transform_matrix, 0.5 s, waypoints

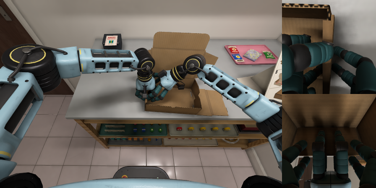R 479 -43 877, 4 66 -75, -100 6 0, 79, tips 19 -48 131, 19 47 131, -19 48 131, -19 -47 131. L 477 -25 831, 0 -9 -100, 4 100 -9, 9, tips 19 14 129, 19 -11 128, -19 -11 128, -19 12 128. Base. Head 1 55. Camera 126 0 1342, 58 1 -82, 1 -100 0
right matrix: -0.044 -0.998 0.038 0.479 -0.747 0.058 0.662 -0.043 -0.663 0.001 -0.748 0.877; gripper: 0.079; thumb: 0.019 -0.048 0.131; index: 0.019 0.047 0.131; middle: -0.019 0.048 0.131; ring: -0.019 -0.047 0.131
left matrix: -0.999 0.043 0.000 0.477 0.043 0.995 -0.090 -0.025 -0.004 -0.090 -0.996 0.831; gripper: 0.009; thumb: 0.019 0.014 0.129; index: 0.019 -0.011 0.128; middle: -0.019 -0.011 0.128; ring: -0.019 0.012 0.128
base: 0.000 0.000 0.000
head: 0.010 0.954

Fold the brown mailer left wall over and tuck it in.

right matrix: -0.044 -0.998 0.038 0.478 -0.753 0.058 0.656 -0.043 -0.657 0.000 -0.754 0.863; index: 0.019 0.048 0.131; ring: -0.019 -0.048 0.131
left matrix: -0.999 0.044 -0.001 0.477 0.043 0.995 -0.090 -0.025 -0.003 -0.090 -0.996 0.832; gripper: 0.000; thumb: 0.019 0.009 0.128; index: 0.019 -0.004 0.127; middle: -0.019 -0.004 0.126; ring: -0.019 0.005 0.126
